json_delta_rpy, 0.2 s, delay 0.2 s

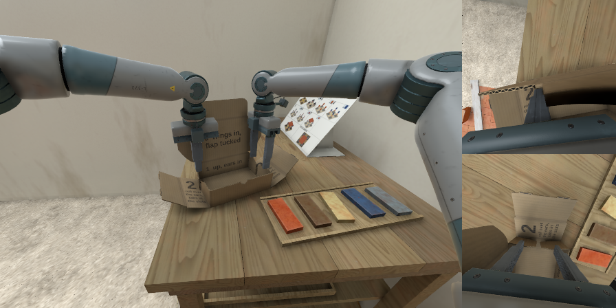R 649 -191 82, -1 0 -100, -97 -24 1, 80. L 629 31 81, 11 3 -99, 23 -97 0, 0. Base. Head -8 28. Camera 143 -13 390, 87 -12 -48, -14 -99 0

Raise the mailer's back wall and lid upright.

{"right": {"grip": 0.54}}
